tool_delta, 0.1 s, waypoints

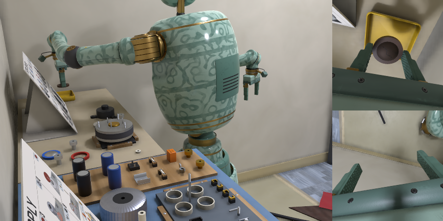R 453 576 1905, 2 100 0, -64 1 -77, 110. L -520 426 1713, 1 100 -1, -36 1 93, 57. Base. Camera 1328, -1 32 95, 100 3 0

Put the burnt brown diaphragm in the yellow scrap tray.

R500500499 L504503500498500499497 B500500500
